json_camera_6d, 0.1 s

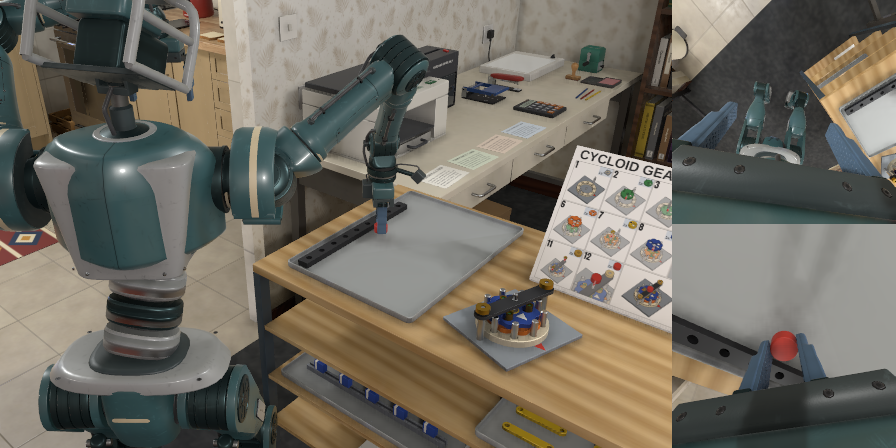R 107 2 1554, 2 88 47, 1 47 -88, 31. L -368 -272 1381, 1 88 47, 100 0 -2, 110. Base. Camera 780, -1 -88 -47
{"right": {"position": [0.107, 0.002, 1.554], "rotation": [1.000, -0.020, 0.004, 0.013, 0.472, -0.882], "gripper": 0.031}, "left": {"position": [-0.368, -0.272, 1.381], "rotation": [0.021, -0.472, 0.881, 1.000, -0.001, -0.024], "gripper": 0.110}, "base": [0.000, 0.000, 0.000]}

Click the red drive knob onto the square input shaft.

{"right": {"position": [0.126, -0.002, 1.519], "rotation": [1.000, -0.019, 0.002, 0.010, 0.469, -0.883], "gripper": 0.000}, "left": {"position": [-0.368, -0.272, 1.381], "rotation": [0.021, -0.473, 0.881, 1.000, -0.001, -0.024], "gripper": 0.110}, "base": [0.000, 0.000, 0.000]}
